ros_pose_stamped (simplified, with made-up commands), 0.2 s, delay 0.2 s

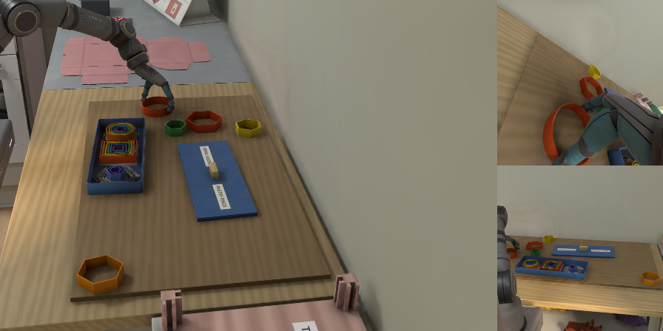R 575 199 899, 0 0 -100, 77 -63 0, 81, tips 12 -12 103, 18 86 105, 4 85 105. Base. Camera 526 -1476 1661, 16 85 -50, 99 -17 3
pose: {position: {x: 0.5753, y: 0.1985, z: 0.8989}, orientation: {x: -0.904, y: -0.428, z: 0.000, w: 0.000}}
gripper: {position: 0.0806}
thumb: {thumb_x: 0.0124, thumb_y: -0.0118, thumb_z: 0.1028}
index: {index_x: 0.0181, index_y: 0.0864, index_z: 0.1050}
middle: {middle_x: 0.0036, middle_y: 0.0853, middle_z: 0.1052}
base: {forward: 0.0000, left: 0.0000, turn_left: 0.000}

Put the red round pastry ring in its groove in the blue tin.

pose: {position: {x: 0.5601, y: 0.1752, z: 0.9431}, orientation: {x: -0.904, y: -0.428, z: 0.000, w: 0.000}}
gripper: {position: 0.0699}
thumb: {thumb_x: 0.0125, thumb_y: 0.0002, thumb_z: 0.1054}
index: {index_x: 0.0179, index_y: 0.0802, index_z: 0.1066}
middle: {middle_x: 0.0036, middle_y: 0.0802, middle_z: 0.1052}
